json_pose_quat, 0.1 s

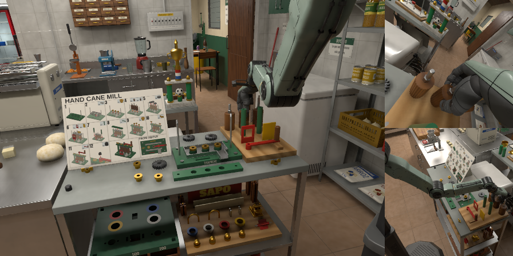R 631 -472 81, 0 0 -100, 80 -60 0, 40, tips 20 25 149, 31 84 150, 8 85 150, -13 48 75. Camera -122 492 515, 71 -59 -39, -66 -75 -5
{"arm": {"position": [0.631, -0.472, 0.081], "rotation": [0.001, -0.894, -0.448, 0.000], "gripper": 0.040, "thumb": [0.020, 0.025, 0.149], "index": [0.031, 0.084, 0.150], "middle": [0.008, 0.085, 0.150], "ring": [-0.013, 0.048, 0.075]}}

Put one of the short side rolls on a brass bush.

{"arm": {"position": [0.631, -0.473, 0.094], "gripper": 0.026, "thumb": [0.022, 0.052, 0.142], "index": [0.029, 0.071, 0.147], "middle": [0.008, 0.069, 0.145], "ring": [-0.013, 0.049, 0.072]}}
